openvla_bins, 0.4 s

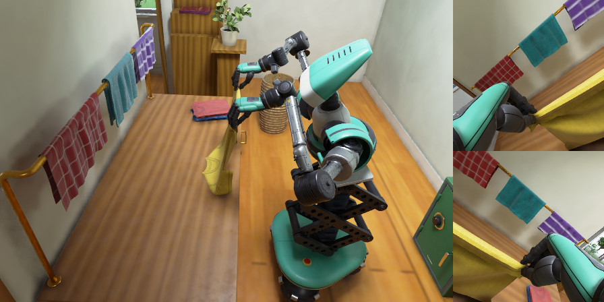R 45 -277 1409, -42 72 55, -91 -37 -21, 0, tips 14 38 125, 23 50 126, 2 48 126, -13 47 121, -28 49 109. L 30 -102 1173, -40 73 55, 91 36 20, 0, tips 14 -39 125, 24 -50 126, 4 -51 126, -12 -47 122, -27 -48 109. Base. Camera 1737, 2 -81 -59

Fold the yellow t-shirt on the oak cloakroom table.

140 96 104 130 117 143 0 128 128 128 128 128 128 128 128 128 128 128 128 128 128 128 139 95 103 129 117 144 0 128 128 128 128 128 128 128 128 128 128 128 128 128 128 128 128 128 128
